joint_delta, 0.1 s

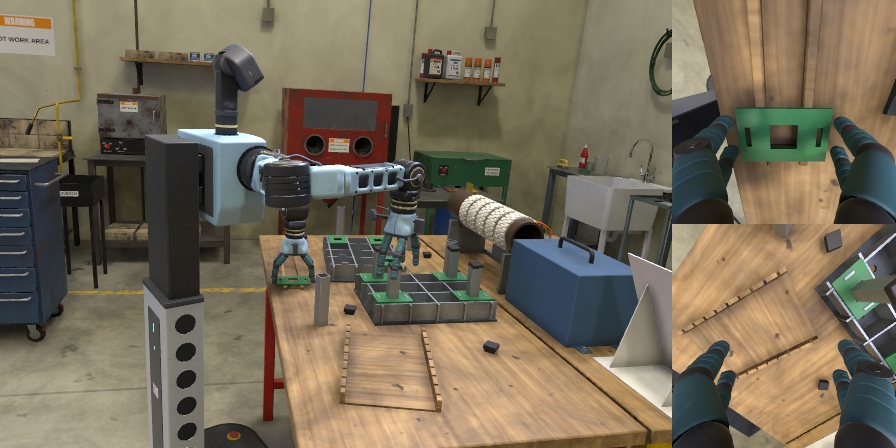R joints 79 118 -77 120 96 -91 -22, 274 -509 213, 0 0 -100, 91 41 0, 112, tips 19 -64 131, 19 64 131, -19 64 131, -19 -64 131. L joints 64 11 -100 113 -120 87 78, 265 -38 27, 0 0 -100, 90 -44 0, 105, tips 18 60 131, 19 -61 131, -19 -60 131, -19 62 132. Torso joints 774. Base. Camera -547 -1387 619, 56 79 -25, 82 -57 6

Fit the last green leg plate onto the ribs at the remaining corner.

Rt500500500i500501500m500500500r500500500 L493501490492488489497492t500495500i500504500m500504500r500497500 B500500500
